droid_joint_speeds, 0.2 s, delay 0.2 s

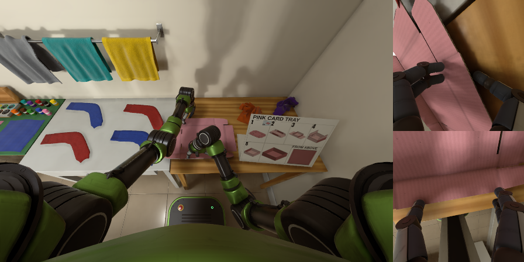R joints -29 -1 122 27 -104 129, 386 -24 58, 0 -17 -99, 0 -99 17, 126, tips 0 -75 145, 12 74 147, -12 74 147. L joints -15 44 49 4 -79 161, 658 75 16, -37 24 -89, 74 -50 -45, 48, tips 0 34 130, 12 -31 131, -12 -31 130. Torso joints 557. Base. Head 0 57. Camera 103 0 769, 54 0 -84, 0 -100 0

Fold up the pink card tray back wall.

[0.04, 0.11, 0.01, 0.03, -0.13, 0.03, 0.00, 0.000, 0.000, 0.000, 0.000, 0.000, 0.000, 0.000, 0.000, 0.000, 0.00, 0.00, 0.00, 0.00, 0.00, 0.00, 0.62, 0.000, 0.000, 0.000, 0.000, 0.000, 0.000, 0.000, 0.000, 0.000, 0.000, 0.000, 0.000, 0.00, 0.00, 0.00]
